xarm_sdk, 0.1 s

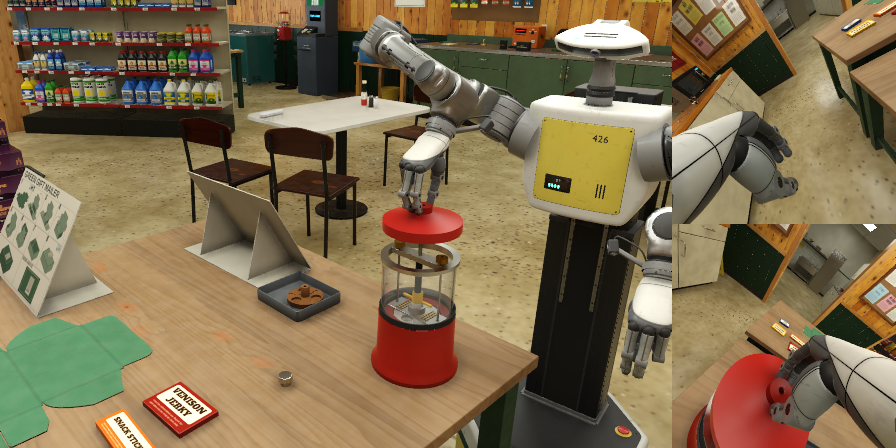R 589 -167 388, 0 0 -100, 99 -13 0, 31, tips 14 25 134, 26 73 135, 6 73 135, -11 47 60. L 600 275 204, 0 0 -100, -99 -17 0, 30, tips 15 -27 134, 25 -73 135, 7 -74 135, -11 -44 71. Base. Camera 1569 411 794, -72 -59 -37, -64 77 0
right.set_servo_cartesian([588.6, -166.5, 387.9, 179.7, 0.0, 82.3])
right.set_gripper_position(257)
right.move_thumb(14.5, 25.3, 133.7)
right.move_index(25.5, 73.0, 135.3)
right.move_middle(6.4, 72.7, 135.0)
right.move_ring(-10.7, 47.1, 60.0)
left.set_servo_cartesian([599.6, 275.3, 204.2, -179.9, 0.1, -80.3])
left.set_gripper_position(246)
left.move_thumb(14.7, -27.3, 134.5)
left.move_index(25.3, -73.2, 135.2)
left.move_middle(6.7, -73.9, 135.4)
left.move_ring(-10.8, -43.8, 71.3)
base.move(0.0, 0.0, 0.0)

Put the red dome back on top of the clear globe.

right.set_servo_cartesian([588.6, -166.1, 370.0, 179.4, 0.4, 82.3])
right.set_gripper_position(138)
right.move_thumb(12.5, 51.4, 125.7)
right.move_index(23.7, 59.2, 131.2)
right.move_middle(5.9, 60.8, 130.8)
right.move_ring(-10.7, 46.5, 60.4)
left.set_servo_cartesian([599.7, 275.3, 204.1, -179.9, 0.2, -80.3])
left.set_gripper_position(249)
left.move_thumb(14.6, -26.6, 133.8)
left.move_index(25.8, -72.4, 135.2)
left.move_middle(6.7, -73.7, 135.3)
left.move_ring(-10.8, -43.7, 71.4)
